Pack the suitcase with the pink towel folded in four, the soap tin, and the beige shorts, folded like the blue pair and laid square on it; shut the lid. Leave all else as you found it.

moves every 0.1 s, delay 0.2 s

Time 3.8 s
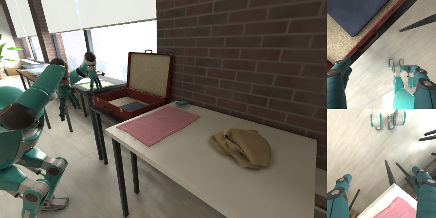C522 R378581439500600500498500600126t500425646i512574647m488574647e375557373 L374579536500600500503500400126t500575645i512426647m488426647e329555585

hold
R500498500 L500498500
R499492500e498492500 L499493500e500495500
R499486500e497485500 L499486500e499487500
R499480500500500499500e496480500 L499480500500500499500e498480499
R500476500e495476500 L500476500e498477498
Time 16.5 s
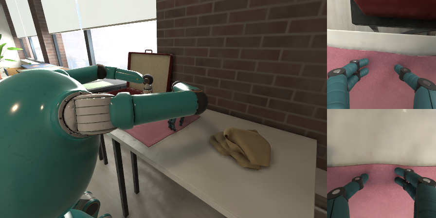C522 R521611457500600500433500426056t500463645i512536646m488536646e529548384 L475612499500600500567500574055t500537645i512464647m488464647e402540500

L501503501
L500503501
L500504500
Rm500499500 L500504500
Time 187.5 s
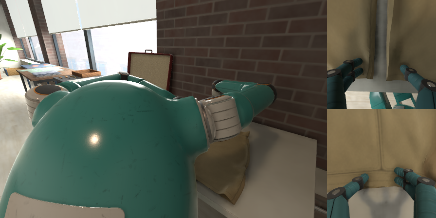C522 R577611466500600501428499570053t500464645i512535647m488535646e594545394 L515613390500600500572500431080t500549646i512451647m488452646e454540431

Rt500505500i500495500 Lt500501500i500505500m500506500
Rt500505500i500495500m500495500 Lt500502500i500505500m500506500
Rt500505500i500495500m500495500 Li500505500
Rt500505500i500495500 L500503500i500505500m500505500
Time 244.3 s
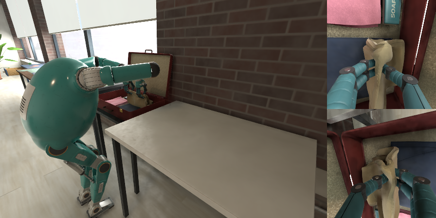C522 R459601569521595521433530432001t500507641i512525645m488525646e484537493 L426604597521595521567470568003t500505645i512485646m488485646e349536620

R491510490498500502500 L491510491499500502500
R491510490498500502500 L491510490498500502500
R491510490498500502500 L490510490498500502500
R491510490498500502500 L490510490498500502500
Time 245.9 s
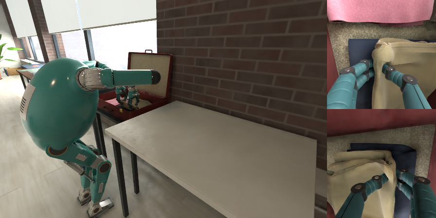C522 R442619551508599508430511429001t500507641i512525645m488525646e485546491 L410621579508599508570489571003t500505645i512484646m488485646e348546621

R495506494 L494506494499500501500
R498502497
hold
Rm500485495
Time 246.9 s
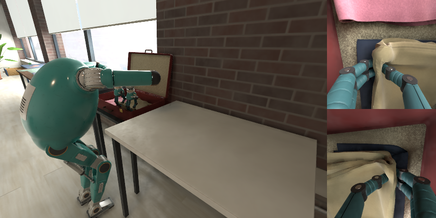C522 R439622548505600505430507429001t500507641i512525645m488526646e485548491 L406624576505600505570493571004t500505645i512484646m488485646e348548620

R496501496499500501500 L496502496499500501500
R496502496499500501500 L496501496499500501500
R496502496499500501500 L496501496499500502500
R496501496 L495502496
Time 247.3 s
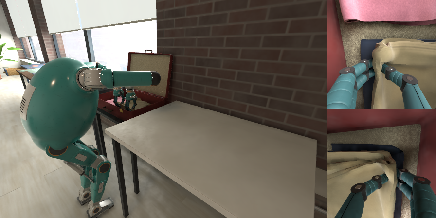C522 R437622546504600504430505429001t500507641i512525645m488526646e485549491 L405624574504600503570495571004t500505645i512484646m488485646e348548620

R496501496499500501500 L496502497499500501500
R496502496 L496502497499500501500
R497501497499500501500 L497502497499500501500
R498501498
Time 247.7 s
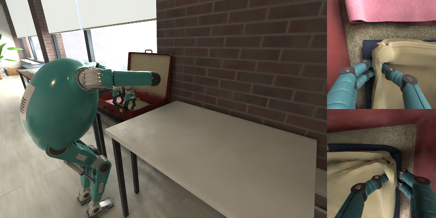C522 R436623545503600503430504429001t500507641i512525645m488526646e484549491 L403625573503600502570497571004t500505645i512484646m488485646e348549620

hold
L499500500
hold
hold
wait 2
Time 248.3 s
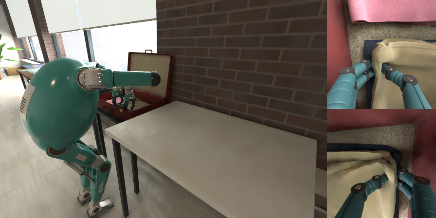C522 R435623544502600502430503429001t500507641i512525645m488526646e484550491 L403625572502600502571497571004t500505645i512484646m488485646e348549620

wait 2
Rt500511493 Lt500480488
Rt500502497i500489498m500488497 Lt500488492i500511495m500511495
Rt500483503i500496500m500495499 Lt500506499i500500499m500500499
Rt500469505i500501501m500501500 Lt500520501i500492500m500491500
Rt500472504i500504501m500503501 L500501500t500522502i500489501m500489501
Rt500473501m500505501 Lt500521501i500489501m500488501
Rt500485500 Lt500514500i500495500m500494500
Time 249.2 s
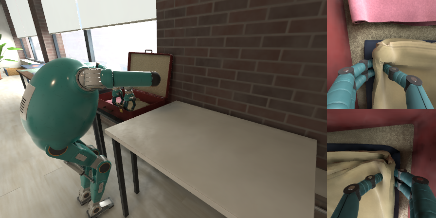C522 R435623544502600502430503429024t500483645i512525646m488525646e484550491 L402625572502600502571498571024t500519645i512479646m488479646e348549620

Rt500494500i500501500m500501500 Lt500509499m500498500
Rt500500501 Lm500501500
Rt500502500i500498500m500497499 Lt500497499i500503499m500503499
R500499500t500507499i500494499m500493499 L500499500t500486498i500509498m500509498
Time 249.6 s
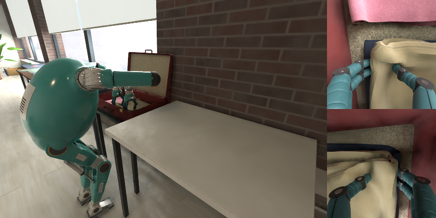C522 R435623544502600502430503429040t500470645i512527647m488527647e484550491 L403625572502600502571497571043t500533645i512474646m488473647e348549620

R500495499t500510497i500491498m500490498 L500495500t500477495i500515496m500515496
R499489499499500500500t500508498m500493498 L500490500499500501500t500478494i500515496m500515496
R499486499498500501500t500496501i500504501m500505501 L500487500t500487496
R499486499 L501486501499500501500t500513504i500488503m500489503
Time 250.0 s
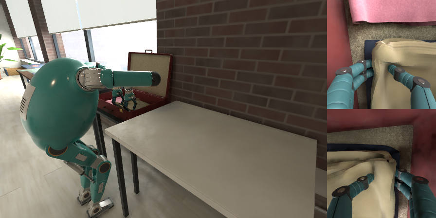C522 R435621544502600501430502429024t500479643i512520645m488520645e485548491 L403623572501600501571498571012t500514641i512486643m488485644e348548621

R500487499 L500486500499500501500t500519506i500484504m500484504
R499487499499500501500 L500486500t500520505i500482504m500482504
R499486499m500501500 L500487500t500508502i500493501m500493501
R499486499 L500487500t500499500i500499500m500499500
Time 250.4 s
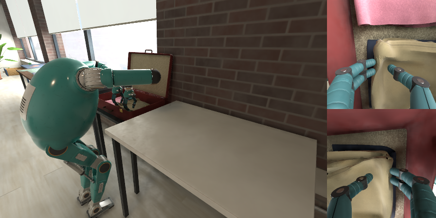C522 R435615543500600500430500429037t500472645i512526647m488527647e485545491 L403617572500600500570500571037t500528646i512474646m488474647e347545621

R499486499 L500486499i500503500m500502500
R499486499 L500486499m500502500
R500486500 L499487500e499489500
R500487500 L499487500
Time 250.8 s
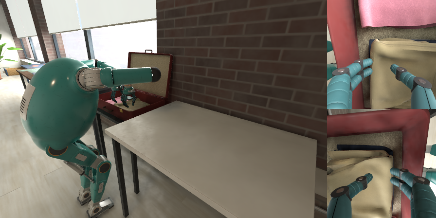C522 R434609543500600500430500429038t500472645i512527647m488527647e485542490 L403611572500600500571500571037t500527646i512473647m488473647e347541621

R499487499 L499486500
R499487499 L500486500
R500491500 L500492499
L500497499
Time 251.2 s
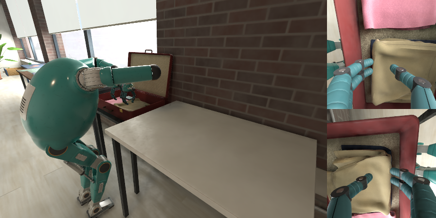C522 R434603543500600500430500429038t500472645i512527647m488527647e485538490 L402605572500600500571500571036t500527646i512474647m488474647e346537621

hold
L500500500
R501499500t500497500i500504500m500503500 L500500501t500503500i500497500m500497500
R509492502t500488500i500512500m500512500 L503492509t500511500i500488500m500489500
R519482505t500480500i500520500m500520500 L507482518t500520500i500480500m500481500
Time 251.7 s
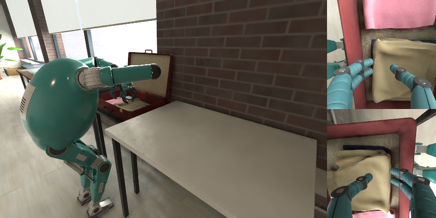C522 R434602543500600500430500429038t500472645i512527647m488527647e485538490 L402604572500600500571500571036t500527646i512474647m488474647e346537621

R524477506t500474500i500526500m500526500e502484489 L509477522t500525500i500474500m500475500
R525477506t500479500i500522500m500522500 L509477522500500501500t500523500i500477500m500477500
R524478506m500514499 L509478522
R524478506t500494500 L509478522m500492499
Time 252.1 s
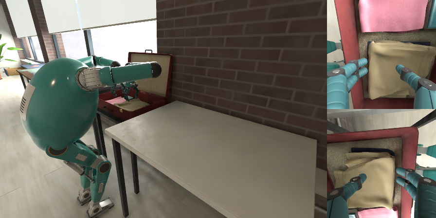C522 R442594545500600500430500429081t500450646i512548647m488548647e486532485 L405597580500600500571500571078t500548646i512453647m488454647e343532621

R524477505500500499500 L509477522
R524477506 L509477522
R524477506 L509478521
R523479505 L509479521500499500500
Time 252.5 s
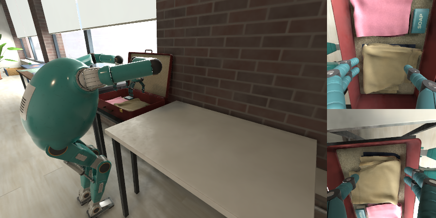C522 R452584547500600500430500429099t500441646i512557647m488558646e487528481 L409587590499600500571500571099t500559646i512443647m488442647e342528621

R515487503 L505486513
R506495502 L501495505500500500500
hold
R499500500
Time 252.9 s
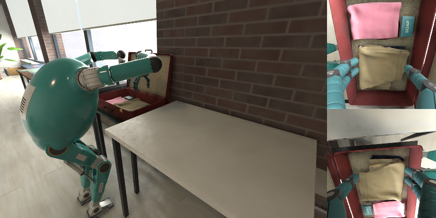C522 R460577549500600500430500429099t500441646i512558647m488558646e487526480 L412579597499600500570501571100t500559646i512443647m488442647e342526621

R500501498t500505500i500498500m500496500 L501498500t500495499i500502499m500504500
R507501489t500513500i500490500m500488500 L504484502503500496500t500486499i500510499m500512500e499489498
R515501478i500489500m500487500 L508467505507499493500t500487500i500511500m500512500e497480496
R518502472i500489499m500489500 L510458507509499491500i500512500m500512500
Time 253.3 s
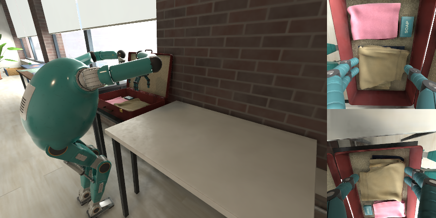C522 R460577548500600500430500429096t500443646i512557647m488556646e487526478 L412578597500600500570500571096t500556646i512444647m488444646e341524620

R518504471t500504499i500496499 L511459507510499491500i500513500m500512500
R517503473t500503500i500496500e501496468 L513459509510499491500t500498500i500512500m500512500
R516504474t500497500i500496500m500495500 L513461509509499492500t500496500i500511500m500510500
R515504474t500497500i500497500m500499500 L514461509509499491500t500493500i500505500m500505500
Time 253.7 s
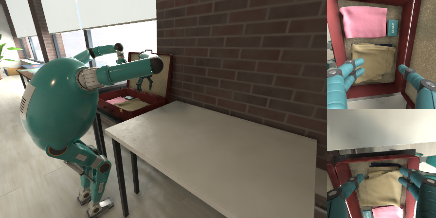C522 R468578537500600501430501429074t500454645i512546646m488544646e489525464 L417561601513598514568481571070t500546646i512458646m488458646e341516618

R514504475t500499500m500498500 L515462510509499491500t500491500i500504500m500504500
R513505476499500500500t500510500i500493500m500494500 L516464511509499492500t500498500
R513505477t500503500i500500501m500501500 L517464511509500492500t500492499i500509499m500509499e505484492
R512506477t500502500i500501500 L518465512509500492500t500499500i500501500m500501500
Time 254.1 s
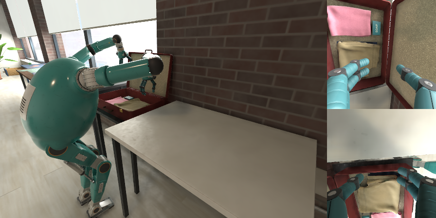C522 R474580525500600501430500429073t500452645i512543646m488542646e489525451 L424544606525593527563463568056t500538646i512466647m488466647e343510615

R511507477 L519466512508500492500t500490498i500506499m500506499
R511508478 L520467512508500492500t500499500i500497500m500497500
R511508478 L521467513508500492500
R510509478 L523467514508500493500m500496501
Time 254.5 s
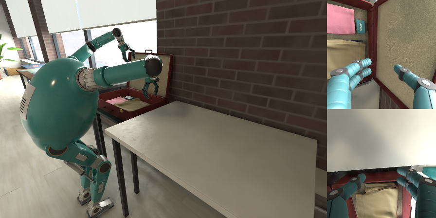C522 R479583515500600500430500429069t500456646i512543647m488542646e486525440 L432528611536585538558448563045t500533645i512471646m488471646e347504612

R509510479 L524468515508500493500
R508510480 L526469515508500492500
R508510480 L526470516508500492500
R507511481 L527470516508500492500
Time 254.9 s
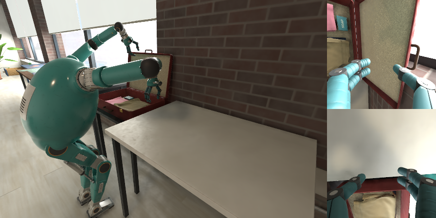C522 R484587506500600500430500429069t500456646i512543646m488542646e483525431 L443513618544576548552435556050t500534645i512468646m488467647e353500607

R506511482 L527472516508500493500
R504507488 L517482510505500495500
L506494504
L500499501501500499500
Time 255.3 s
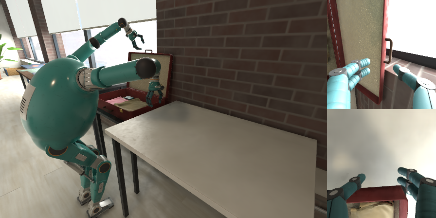C522 R487591498500600500430500429069t500456646i512543646m488542646e480524425 L455501625551565556545424548050t500534645i512468646m488467647e359498603

hold
L500501501t500497500i500503500m500504499
L502505505t500489500i500511500m500512499
L504510511499500501500t500488500m500512500
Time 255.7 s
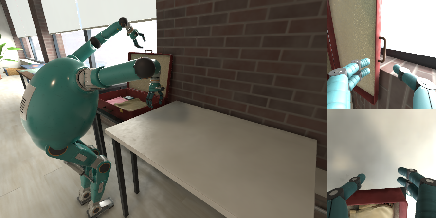C522 R487592498500600500430500429069t500456646i512543646m488542646e480524425 L455500625552564556544423547050t500534645i512468646m488467647e359498603

L506513514t500498500i500501500m500501500
L507512514499500501500t500492498i500506499m500506499
L508511513t500499500i500501500m500501500
L508511512499500501500t500490498i500507499m500508499
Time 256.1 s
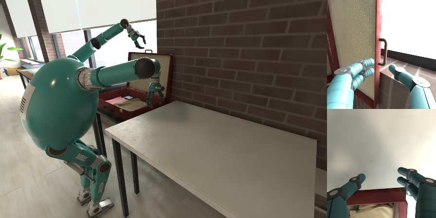C522 R487592498500600500430500429069t500456646i512543646m488542646e480524425 L457505630551565556544424548033t500525645i512475646m488476647e361500604

L509511512t500485495i500511497m500512497
L510510512t500500501i500500501m500500501
L510509512t500495499i500505499m500505499
L510509511t500508503i500496502m500495502
